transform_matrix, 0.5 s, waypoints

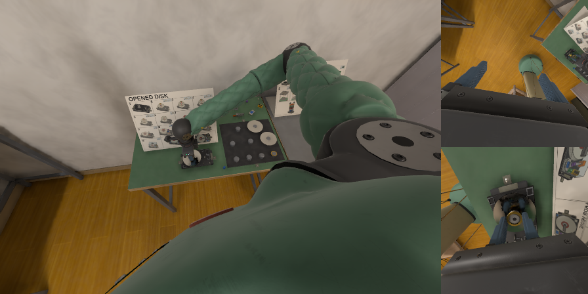R 532 -114 63, 0 0 -100, 92 -39 0, 32. L 548 499 642, 0 0 -100, 0 -100 0, 110. Base. Head -32 58. Camera 120 -33 770, 45 -28 -85, -52 -85 1
right matrix: 0.390 0.921 0.001 0.532 0.921 -0.390 0.001 -0.114 0.002 0.001 -1.000 0.063; gripper: 0.032
left matrix: 1.000 0.001 -0.002 0.548 0.001 -1.000 -0.001 0.499 -0.002 0.001 -1.000 0.642; gripper: 0.110
base: 0.000 0.000 0.000
head: -0.551 1.008

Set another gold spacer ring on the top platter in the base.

right matrix: 0.390 0.921 0.001 0.532 0.921 -0.390 0.002 -0.115 0.003 0.000 -1.000 0.048; gripper: 0.022
head: -0.548 1.007
